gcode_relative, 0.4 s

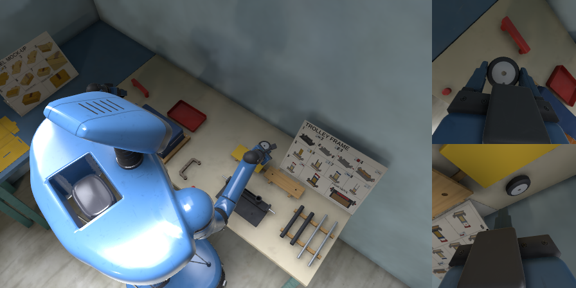R 666 -34 88, 71 13 -70, 2 98 20, 0. L 278 751 138, 56 28 -78, 65 -73 20, 69. Base. Camera -81 -536 1593, 33 40 -85, 77 -64 -1

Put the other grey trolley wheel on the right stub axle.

T1 G91 G1 X9.9 Y29.7 Z-8.1 A-6.9 B-6.3 C5.1 S40.0
T2 G91 G1 X0.0 Y0.0 Z0.0 A0.0 B0.0 C0.0 S58.9
